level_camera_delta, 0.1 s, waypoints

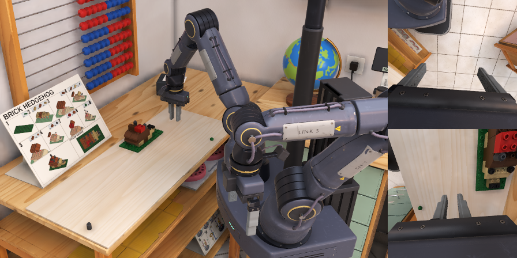R -65 898 1654, 0 100 1, -87 -1 49, 20. L 119 683 805, 0 100 0, 26 0 -97, 110. Base. Camera 1021, 1 50 87, 100 -1 0

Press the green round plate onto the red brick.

R562500503499499500500 L500501500500500500500 B500500500
